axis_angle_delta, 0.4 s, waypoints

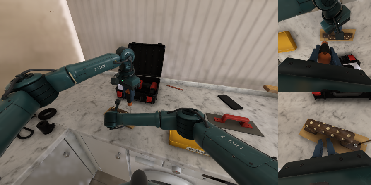R 539 135 34, 67 9 -74, 12 -99 -2, 14. L 527 52 209, 0 -2 -100, 66 75 -1, 33. Base. Head 0 35. Camera 116 0 529, 82 0 -58, 0 -100 0

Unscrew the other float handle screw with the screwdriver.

right position: 0.0 -0.1 -0.7; rotation: 0.07 0.99 -0.10 0.8; gripper: 1.4
left position: 0.2 0.0 -1.9; rotation: -0.33 0.86 0.38 0.1; gripper: 0.0
base: 0.0 0.0 0.0
head: 0.1 -0.1
